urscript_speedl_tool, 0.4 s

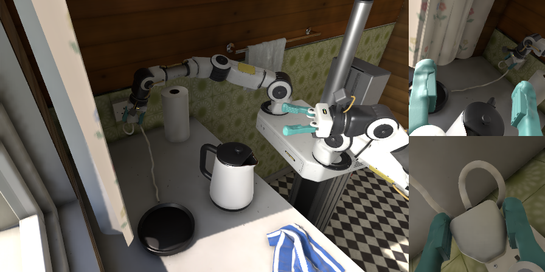R -289 580 898, -39 92 5, -90 -37 -23, 48. L 198 337 525, -98 7 19, 18 -11 98, 72. Camera 747, 0 60 80, 100 0 0

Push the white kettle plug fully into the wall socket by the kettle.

speedl(in_tool([-0.015, 0.003, 0.027, -0.09, -0.49, -0.45]), a=5) # right
rq_move(119) # right
speedl(in_tool([0.000, 0.000, 0.000, 0.00, 0.00, 0.00]), a=5) # left
rq_move(0) # left
